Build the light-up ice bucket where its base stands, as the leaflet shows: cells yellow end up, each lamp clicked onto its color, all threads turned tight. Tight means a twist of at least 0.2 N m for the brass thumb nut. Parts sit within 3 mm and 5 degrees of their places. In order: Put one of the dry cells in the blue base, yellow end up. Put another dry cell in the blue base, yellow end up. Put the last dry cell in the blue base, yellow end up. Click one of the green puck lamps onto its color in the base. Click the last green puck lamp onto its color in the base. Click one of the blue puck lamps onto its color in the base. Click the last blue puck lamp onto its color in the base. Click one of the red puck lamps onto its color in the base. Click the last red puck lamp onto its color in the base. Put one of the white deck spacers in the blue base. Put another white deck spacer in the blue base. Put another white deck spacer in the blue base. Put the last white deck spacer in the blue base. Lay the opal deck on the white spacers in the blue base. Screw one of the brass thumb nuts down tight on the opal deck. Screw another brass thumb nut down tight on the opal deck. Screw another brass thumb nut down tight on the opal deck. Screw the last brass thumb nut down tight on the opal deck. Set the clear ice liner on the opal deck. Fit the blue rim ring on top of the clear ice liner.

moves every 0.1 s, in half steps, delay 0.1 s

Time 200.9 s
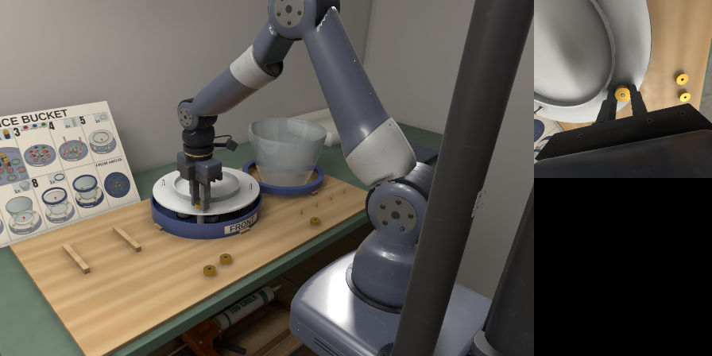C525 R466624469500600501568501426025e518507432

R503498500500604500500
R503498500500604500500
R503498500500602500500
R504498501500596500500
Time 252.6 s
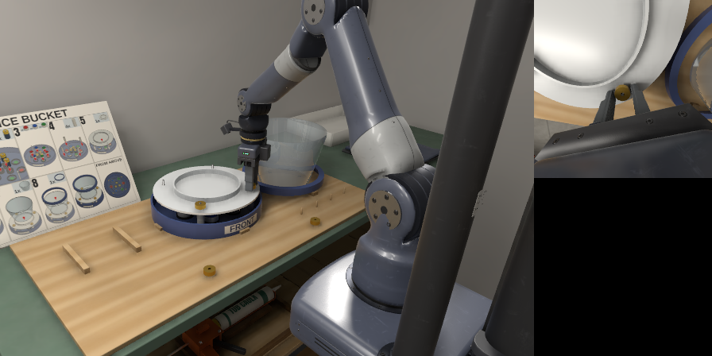C525 R497623498500600500516500599031e532506447

R501498498500398500500
R503498500500396500500
R502498501500396500500
R500500500500396500500
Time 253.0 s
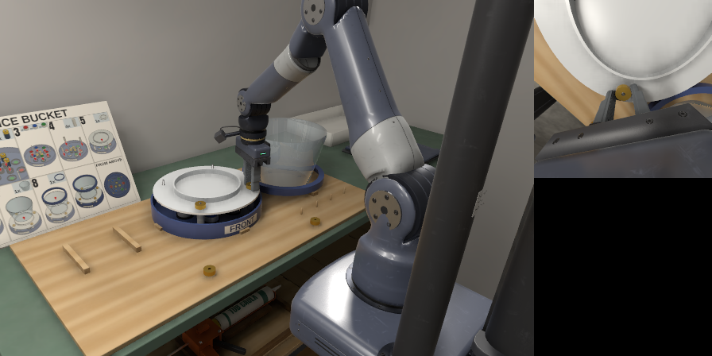C525 R497624498501600500442500581031e532507447

R501500498500400500500
R501498498500398500500
R503498500500398500500
R503498500500398500500
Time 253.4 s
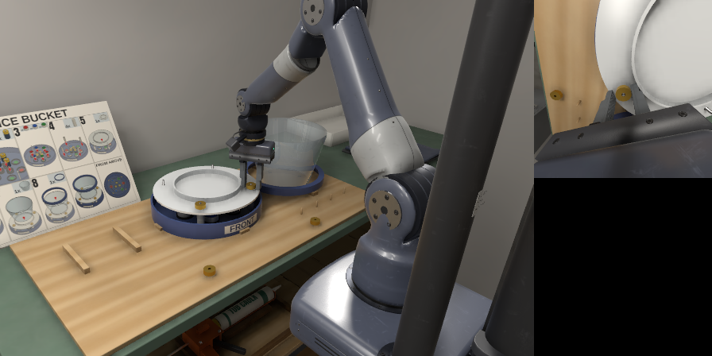C525 R497624498501600500400501508031e532507447

R501498498500404500470
R500498500500436500500
R502500501500470500500
R503500500500490500500
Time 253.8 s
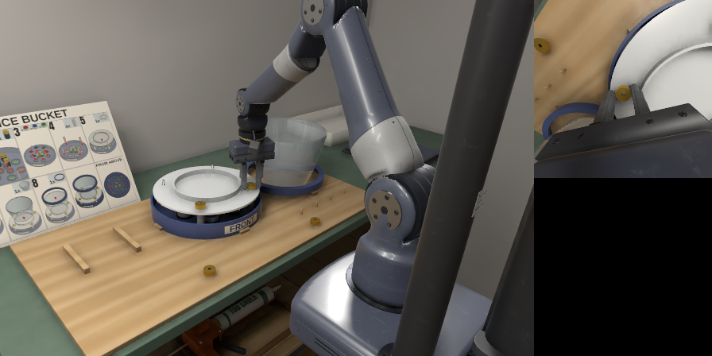C525 R497623498501600501409502460031e532507446

hold
hold
hold
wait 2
R503498500500544500500
